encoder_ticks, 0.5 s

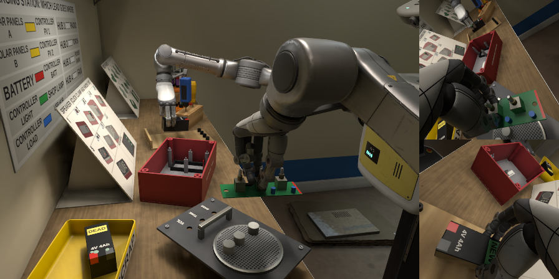R joints 74 61 -51 50 108 -103 -87, 693 -494 910, 2 -17 -99, -11 98 -17, 42, tips 14 20 134, 26 77 135, 7 80 135, -11 46 60. L joints 60 73 -26 133 106 -75 5, 492 182 1014, 0 0 -100, -34 94 0, 9, tips 17 -38 133, 26 -65 135, 7 -61 134, -11 -46 60. Torso joints 579. Base. Camera 615 645 1271, -7 -93 -36, -100 6 2
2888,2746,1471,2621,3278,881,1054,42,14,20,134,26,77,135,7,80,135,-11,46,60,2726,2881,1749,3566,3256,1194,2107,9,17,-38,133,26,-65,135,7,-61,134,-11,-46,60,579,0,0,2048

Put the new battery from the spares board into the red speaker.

2934,2798,1466,2771,3340,899,1262,27,18,64,118,23,54,128,6,57,127,-11,46,60,2727,2881,1750,3565,3257,1194,2107,0,11,-55,127,23,-49,129,7,-61,134,-11,-46,60,579,0,0,2048
